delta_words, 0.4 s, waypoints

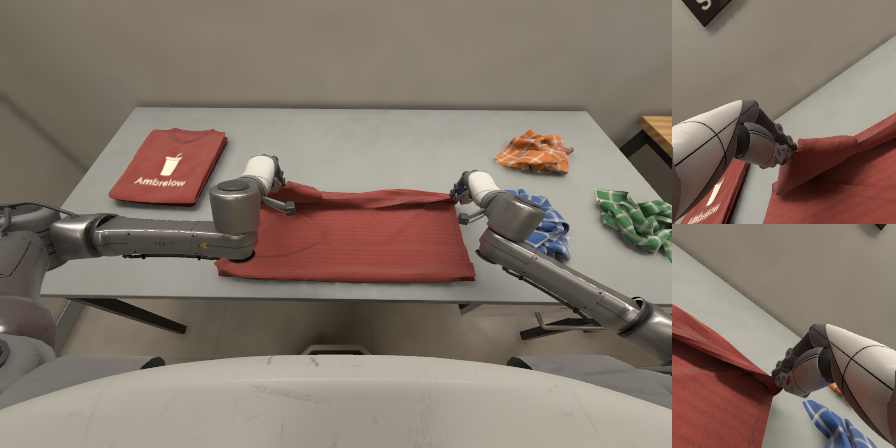R 350 573 463, 0 93 38, 1 -38 93, 0, tips 18 46 134, 26 54 136, 7 50 134, -11 51 132. L -152 494 435, 1 93 38, 0 38 -93, 0, tips 19 -52 133, 29 -58 137, 6 -45 130, -12 -51 131. Base. Head 0 57. Camera 1434, 0 84 54, 100 0 0

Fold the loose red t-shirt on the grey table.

R down 8 near 14 tipaway 3 open 1t506542474i491473486m498488493r500500500 L down 30 near 44 tipaway 3 open 1t506461474i488531484m499503499r500500500 B500501500
